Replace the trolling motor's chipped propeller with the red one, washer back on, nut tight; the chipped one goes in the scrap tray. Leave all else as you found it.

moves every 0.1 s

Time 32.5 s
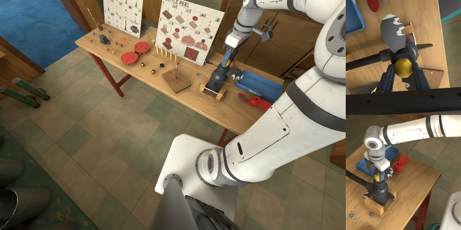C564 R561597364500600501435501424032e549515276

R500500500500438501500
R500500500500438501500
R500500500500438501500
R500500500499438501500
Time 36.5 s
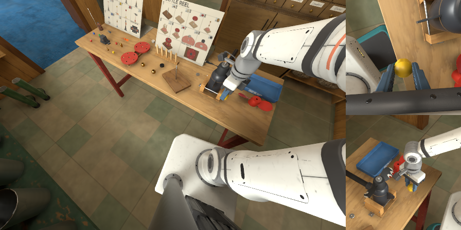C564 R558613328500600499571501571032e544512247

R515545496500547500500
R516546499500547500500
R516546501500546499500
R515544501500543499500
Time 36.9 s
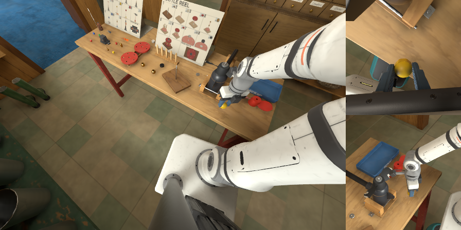C564 R565635327500600499600500502032e547512260

R513539501501537499500
R509530501501526499500
R505523500500514500500
R502518500500506500500
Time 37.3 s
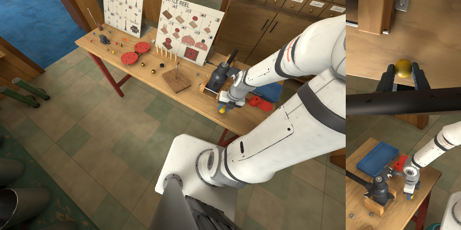C564 R569648327499600500595500470032e552514274

R501516500
R500509499
R500503499500500500512
hold
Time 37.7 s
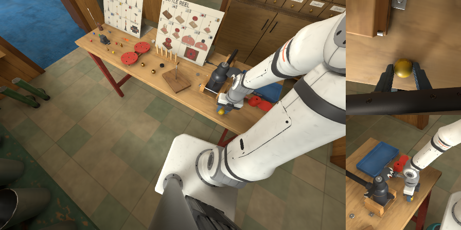C564 R569651327500600500595500469040e553515278

hold
hold
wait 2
R500488500
R499475501
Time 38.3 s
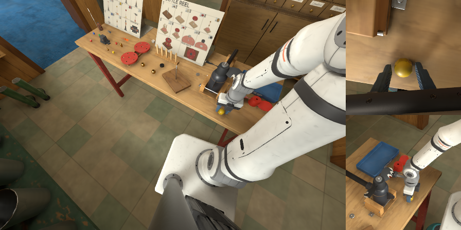C564 R569651327500600500595500469044e553515276

R497465503502499499500
R495461506503498499500
R491456511506497498500
R487451516508497498500
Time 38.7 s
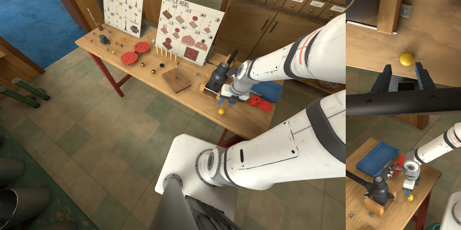C564 R567633329501600505596500471044e547512260

R484448518509496498500
R484447518510496498500
R485448519510496498500
R486449522510496498500
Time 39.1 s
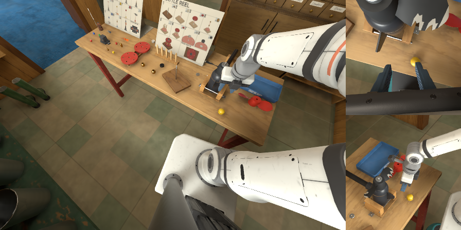C564 R560611337504598519597500477044e544512244

R490453531511496498500
R496459539512495498500
R503472545511495498500
R508484544510496498500
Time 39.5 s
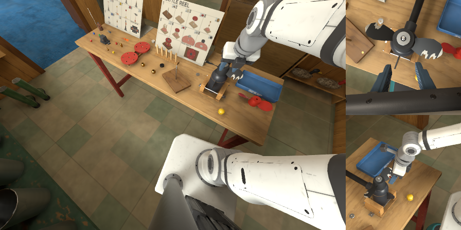C564 R558594350506594533598500483044e544512244

R509493536507498499500
R507497524505498499500
R504500512503499500500
hold
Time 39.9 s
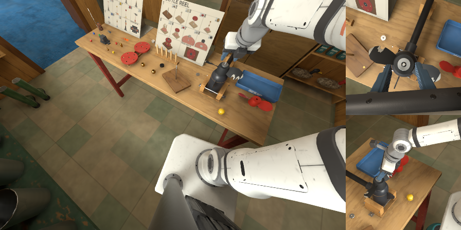C564 R561592363506591542599500486044e545512251

R500500500
hold
R500501501
R500509504
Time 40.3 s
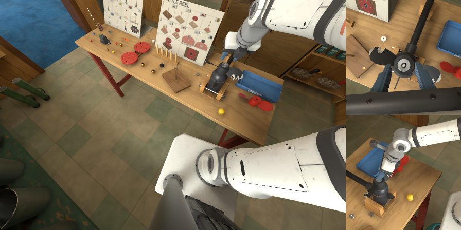C564 R561592364506591542599500486044e545512251

R501517506
R501520506
R501517502
R500511500
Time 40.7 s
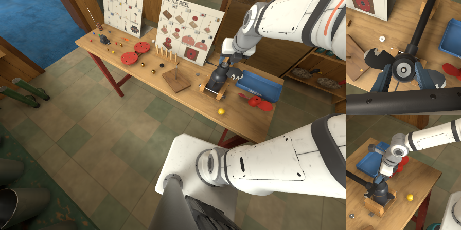C564 R561599365506591542599500486044e546512256

hold
hold
R500499499500500499460
R500500499500500499460
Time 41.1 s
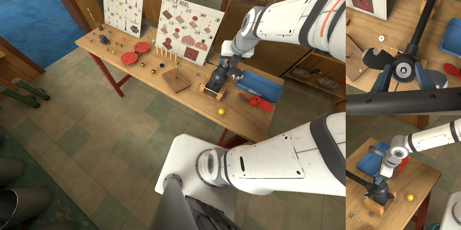C564 R561600366506591542599500486044e546512256

R500500500500500500460
R500500500500500500460
R500500500500500500466
hold
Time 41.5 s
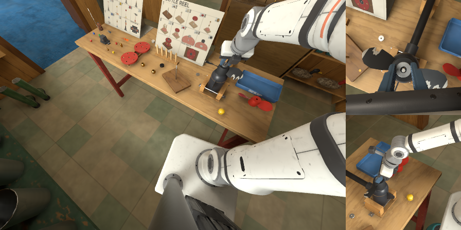C564 R561600365506591542599499486027e546512256

hold
hold
R500486500
R500474497
R498473484500499500500
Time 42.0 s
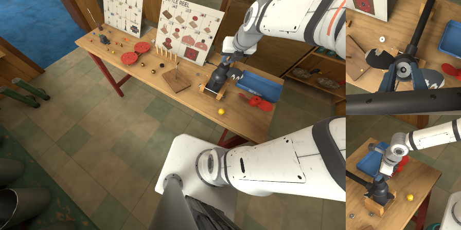C564 R561595365506591542599500486027e545512253

R498482469500497500500
R503496456500495500500
R511512450500493501500
R521527456499493501500
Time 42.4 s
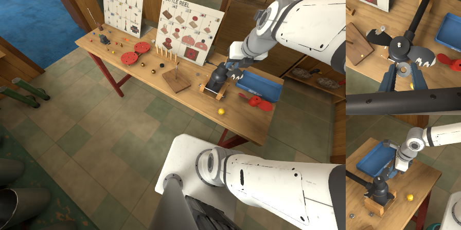C564 R563593349503590543600500493027e541513237

R529536465499494500500
R533542472499494500500
R533545476500494500500
R531548484500493499500
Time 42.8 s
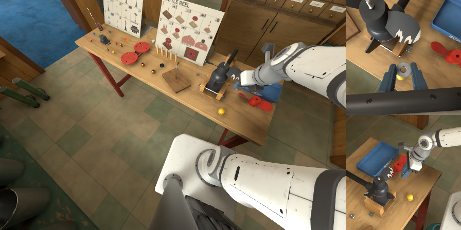C564 R575609336498590543600501502027e537513239

R529552493499493499500
R525555503499494500500
R522555510500494500500
R517549512500494499500
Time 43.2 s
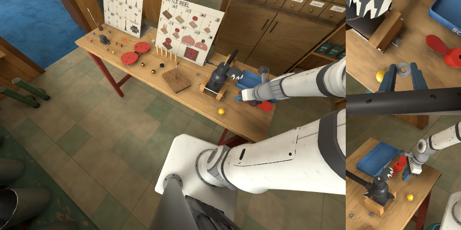C564 R586632336494591542599501512027e550512260

R513541512500496499500
R508531509500497500500
R505524505
R502519502
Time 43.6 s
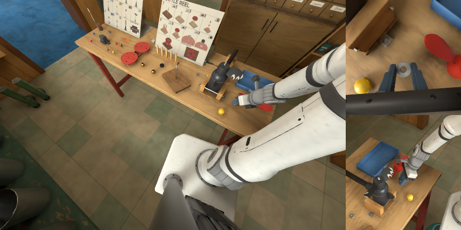C564 R590646339492591542599501517027e562516275

R500516500
R500510500
R500504500500500499514
hold
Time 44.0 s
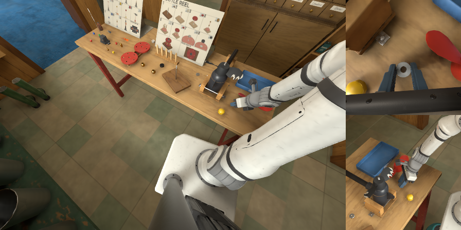C564 R590651340493591542599500517027e566517279

hold
hold
hold
hold
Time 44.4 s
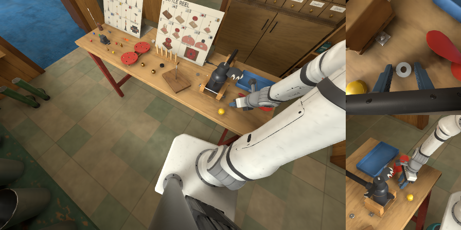C564 R590651339493591542599500517041e565517279

R500487500
R499472499500499501530
R496458496500498500500
R494450494500496500500
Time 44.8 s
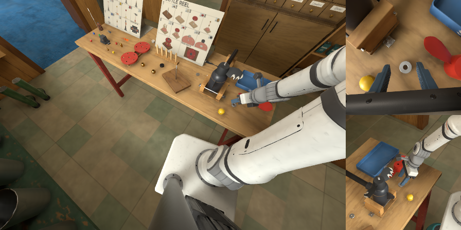C564 R590641339492591542598500518049e559514270

R493444492500495500500
R492441490500495500500
R490440492500495500500
R487441497500494501500
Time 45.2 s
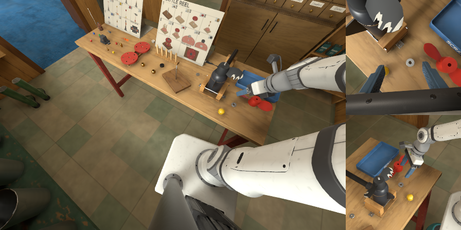C564 R585613335489591541597500526071e543512251

R481445508500493501500
R475451520500492501500
R469465533500492500500
R466479543500492501500
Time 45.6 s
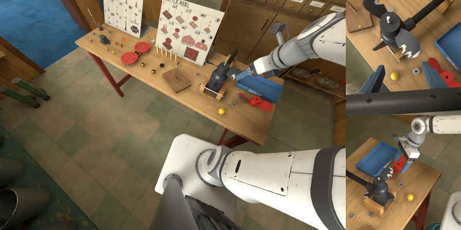C564 R574595344485591539593499536071e539513244

R467492547500493501500
R470499544500495501500
R476502534501496501500
R484503525501497501500
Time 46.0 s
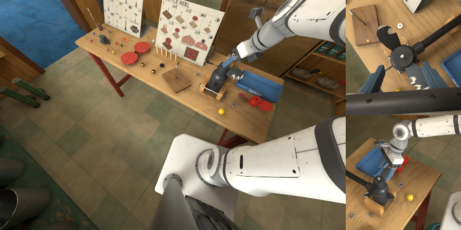C564 R563594360482591538591500543071e545512254

R492502513
R497501505
hold
hold
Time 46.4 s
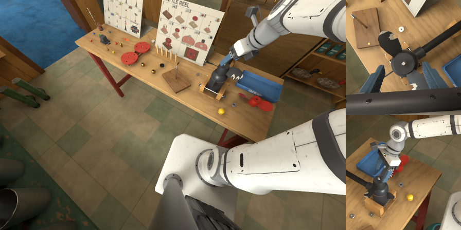C564 R562594363481591538590501543071e546512257

R498508505
R496517509
R496522509500500499500
R497522506
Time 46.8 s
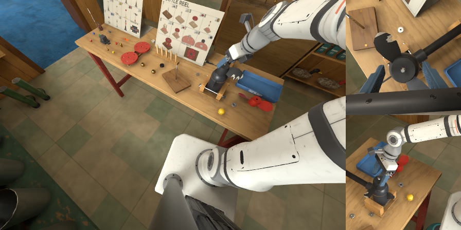C564 R561601366482591538590500543071e547512261

R498520502
R500517500
R500510499
hold
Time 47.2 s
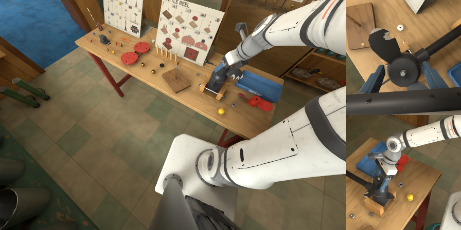C564 R561607366482591538590500543071e548513264

R500500500
R500500500500500500460
R500500500500500500460
R500500500500500500460
R500500500500500500460
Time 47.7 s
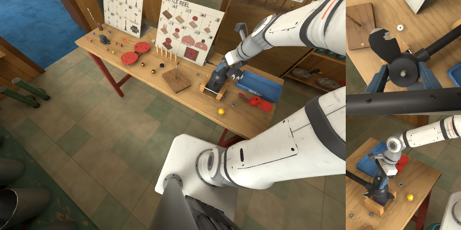C564 R561607366482591538590500543055e548513264

R500500500500500500460
R500500500500500500490
R500500500500500500490
R500500500500500500490
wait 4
R500487500
R500474500
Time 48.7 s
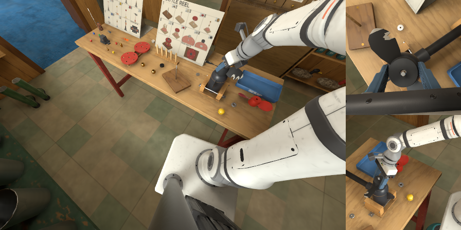C564 R560606366482591538590500543055e548513263

R500466500
R501466501
R504467501
R511470501500501500500
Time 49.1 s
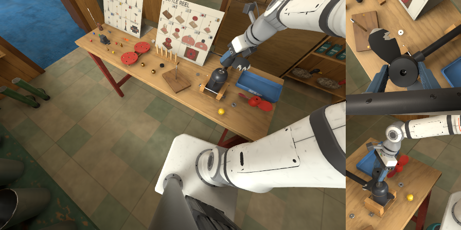C564 R561594366482591538590500543055e547512258

R528480503500503500500
R546492506500505500500
R557500508500505501500
R560504508500506500500
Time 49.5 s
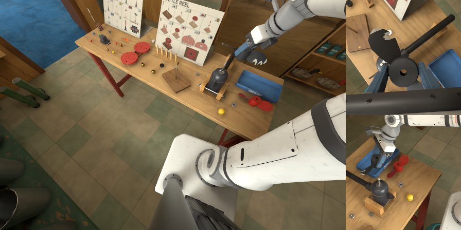C564 R578587368483591539592501538055e550513263

R559511507500507499500
R557519507501507499500
R552529507501506500500
R547538506500506500500
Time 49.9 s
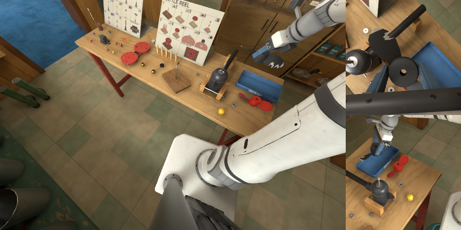C564 R599592370487590541595500530055e559515274

R542545505500506499500
R538547504500507499500
R537548504500507499500
R537548505500506500500
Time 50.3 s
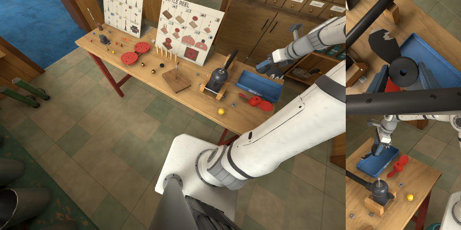C564 R619613373491591541598500521055e571520284

R535546504500505500500
R532543503500505499500
R525535503500504499500
R519525502500503500500
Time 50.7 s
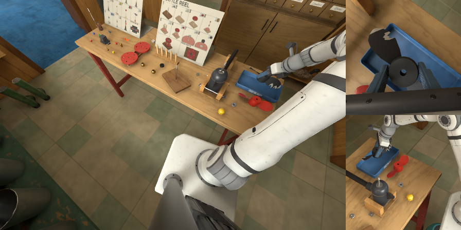C564 R632631374494591542599500514055e583528293

R510513501501502500500
R503504500
hold
hold
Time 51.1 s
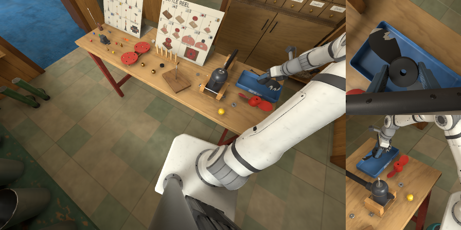C564 R635635375494590543599500512055e585530294

R501509498499500499500
R501517496
R501521497
R501518498
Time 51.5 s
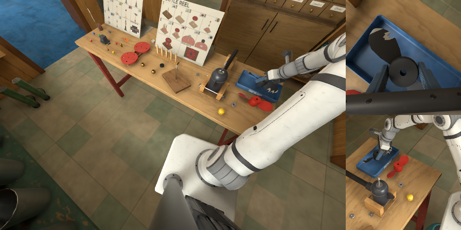C564 R635641374495591542599500512055e587532296

R500517499
R500515499
R500509499
R500503500500500500510
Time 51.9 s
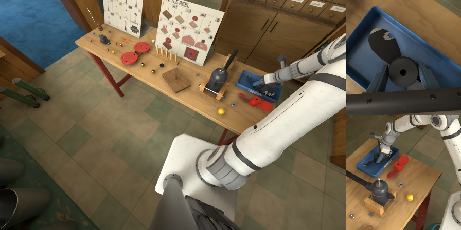C564 R636647373495591542599500512055e589534298

hold
hold
hold
hold
hold
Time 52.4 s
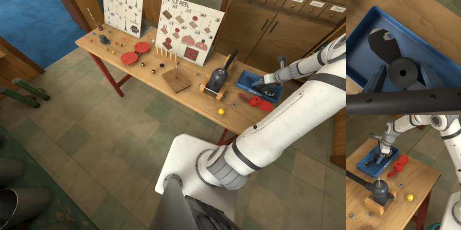C564 R636647374495591542599500512065e589534298

R500486499
R499473498500499500506
R495468490500497500500
R490474480500494500500
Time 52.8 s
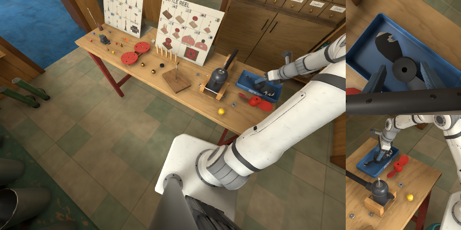C564 R635638372495591542599499514065e586530294

R483485465500490500500
R476495453500487501500
R474500449500486501500
R476501453500487501500
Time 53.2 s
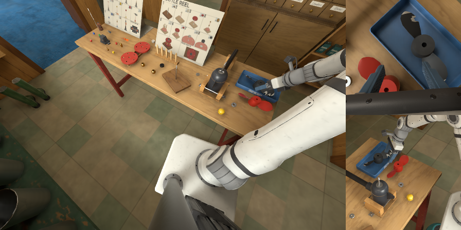C564 R626635354487591540595500530071e579523283

R481501463500490500500
R487501473500492500500
R493501486
hold
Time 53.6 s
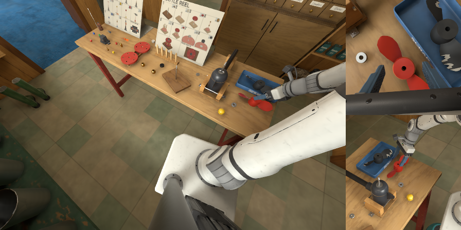C564 R620635343483590539591499541071e576520277

hold
R500500500
R500501500
R500509501499498500500
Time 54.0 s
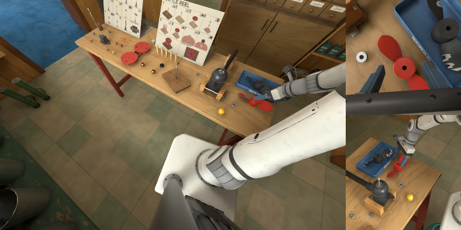C564 R620636343483591539591499541071e576520277

R499517502499497501500
R500521502
R500521501500499500500
R500519500
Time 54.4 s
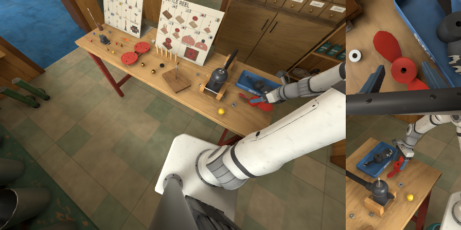C564 R620644343481591537590500544071e581523282

R500516500
R500509499
R500503499500500500500
hold
R500499500500500500460
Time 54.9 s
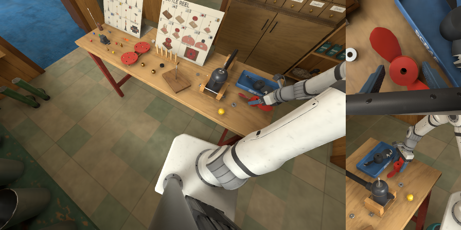C564 R620648343481591537590501544071e583525283

R500499501500500500460
R500499500500500500460
R500500500500500500460
R500500500500500500460
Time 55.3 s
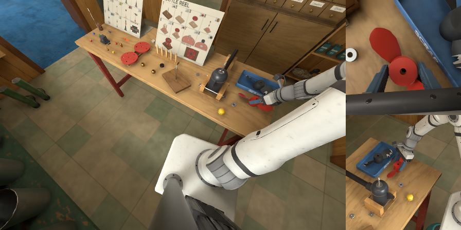C564 R620648343481591537590500544055e583524283

R500500500500500500490
R500500500500500500490
R500500500500500500490
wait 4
R499487501
R497472503
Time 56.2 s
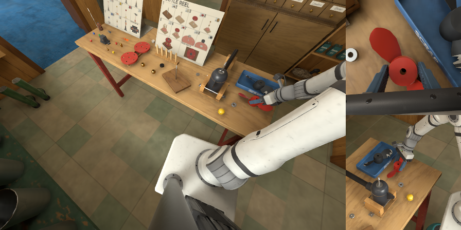C564 R619646343481591537590501544055e582524283

R489458509
R482452515
R477448520
R475446521
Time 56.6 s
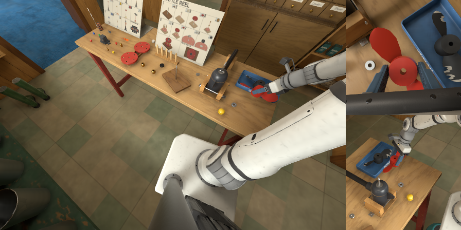C564 R613627349481591537590500544055e570518276

R474446522
R474446522
R474447522
R471449521
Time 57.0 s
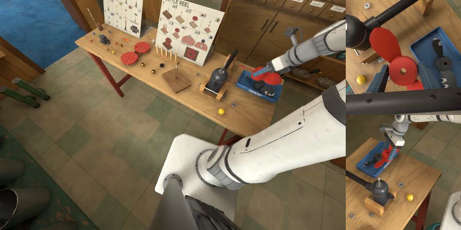C564 R603607357481591537590500544055e559514270

R463454519
R454462516500500500500
R446475511
R441487506
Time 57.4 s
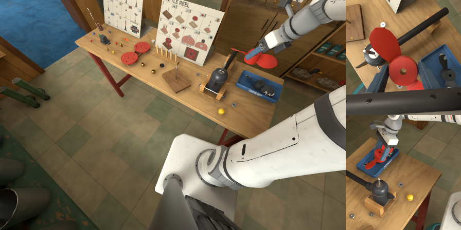C564 R587589365482591537590500544055e551513264

R442495503
R449499501
R464505500
R479509500
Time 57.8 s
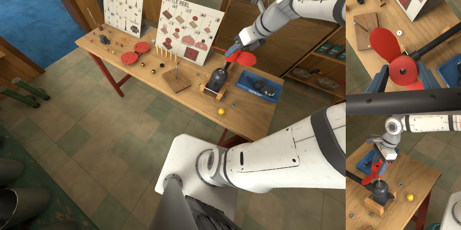C564 R563588366482591537590500544055e547512258

R492507500
hold
R500500499
hold
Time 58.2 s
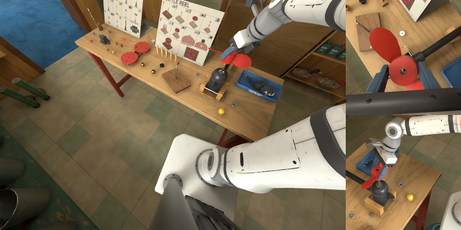C564 R560590366481591537590501544055e547512258

R500501500
R501504499
R501509498
R501511498
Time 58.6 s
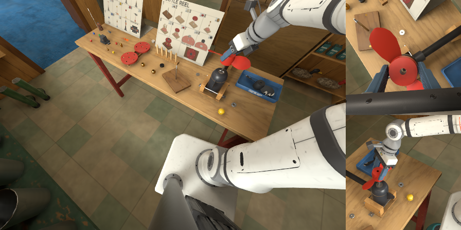C564 R561592366481591537590501544055e547512259

R500510499500501500500
R500506500
R500502500
hold
hold
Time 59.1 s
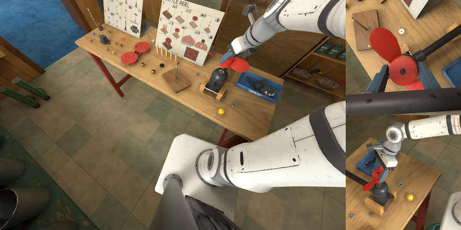C564 R561595366481591537590501543055e547512259

R500510500
R500520500
R500524500
R500521499
